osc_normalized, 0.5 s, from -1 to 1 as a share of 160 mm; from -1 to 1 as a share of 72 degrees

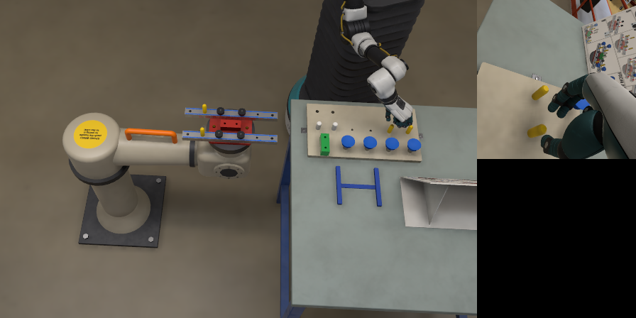R 541 -164 942, 0 0 -100, 64 77 0, 31, tips 14 24 124, 24 70 126, 6 70 126, -10 40 66, -22 39 60. Base. Camera 1327 -1050 2524, -44 16 -88, 30 95 2

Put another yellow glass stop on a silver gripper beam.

[-0.001, -0.009, -0.199, 0.000, 0.000, 0.000, 0.48, 0.005, 0.028, 0.000, 0.000, -0.032, 0.000, 0.000, -0.026, 0.000, 0.000, 0.000, 0.000, 0.000, 0.000, 0.000, 0.000, 0.000, 0.000]
